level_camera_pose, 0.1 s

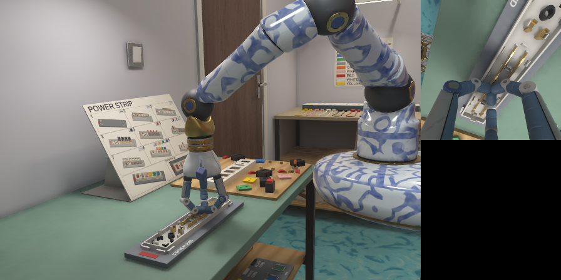R -26 325 816, 2 100 -3, -87 3 49, 0, tips 0 -8 133, 5 5 133, -6 5 132. Base. Camera 348, -1 19 98, 100 4 0
R494581454502600497413503549000t500500500i500500500m500500500 B500500500

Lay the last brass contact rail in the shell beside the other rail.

R494581454502600497413503549002t500499500i502501500m498501500
